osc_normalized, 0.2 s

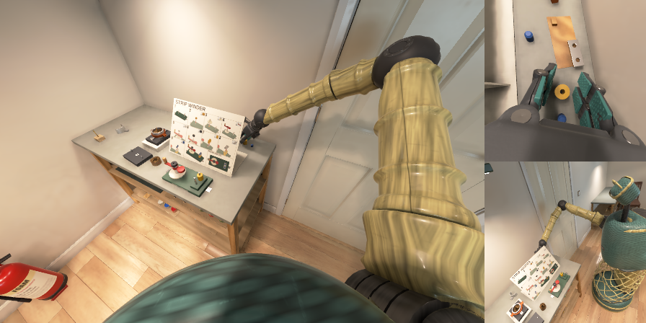R 903 -185 42, 50 28 -82, 50 -87 1, 42. Base. Camera 130 -17 635, 69 -14 -71, -20 -98 0

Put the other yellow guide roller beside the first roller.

[0.001, -0.002, -0.002, -0.002, -0.013, 0.000, 0.78, 0.000, 0.000, 0.000]
